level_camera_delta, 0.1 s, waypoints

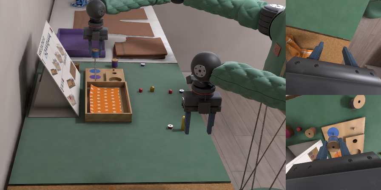R -176 786 2089, 0 100 0, 99 0 11, 33. L 211 709 1270, 0 100 0, 99 0 11, 59. Camera 891, 3 43 90, 100 -6 0

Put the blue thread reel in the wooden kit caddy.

R500505500500500501467 L501501499499500500500
